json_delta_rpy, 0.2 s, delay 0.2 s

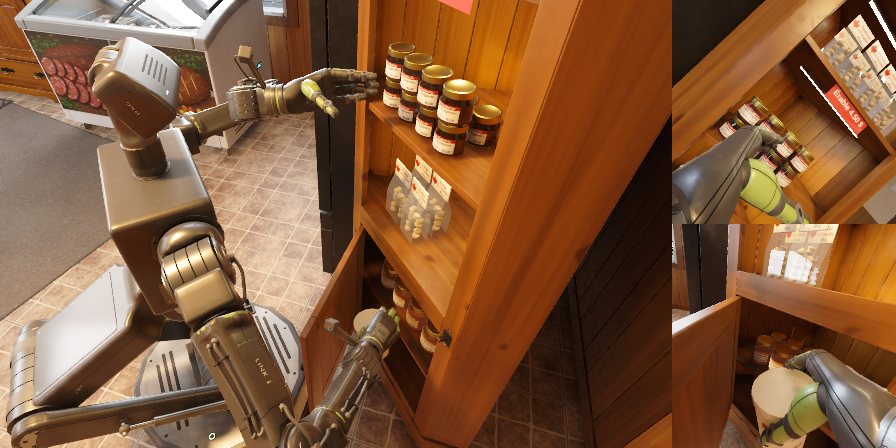R 389 -221 503, 12 51 -85, 91 28 29, 88, tips 14 -3 125, 21 103 125, 3 98 126, -13 96 121, -28 96 107. L 399 -82 1081, 41 -91 3, -90 -41 -17, 96, tips 15 12 123, 21 -106 124, 4 -106 125, -13 -107 122, -28 -104 102. Camera 51 -708 1429, 32 65 -69, 89 -45 -1

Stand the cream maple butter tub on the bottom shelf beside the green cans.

{"right": {"position": {"x": -0.2, "y": 0.3, "z": -14.9}, "grip": 0.76}, "left": {"position": {"x": 0.0, "y": 0.1, "z": -15.0}}}
